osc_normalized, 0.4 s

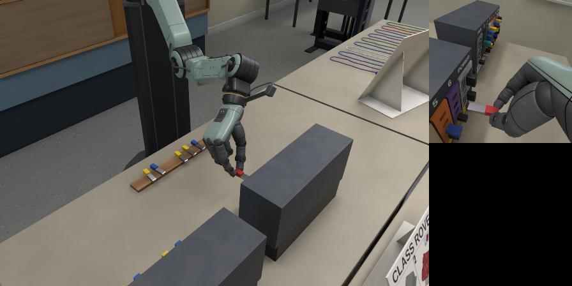R 798 216 145, 33 23 -91, 56 -83 -1, 1, tips 20 42 148, 23 68 150, 8 54 75, -14 52 67. Base. Camera 1485 90 754, -79 9 -60, 11 99 0

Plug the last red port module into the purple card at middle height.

[0.029, 0.024, -0.001, 0.000, 0.000, 0.000, 1.00, 0.000, 0.000, 0.000, 0.000, 0.000, 0.000, 0.000, 0.000, 0.000, 0.000, 0.000, 0.000, 0.000, 0.000, 0.000]
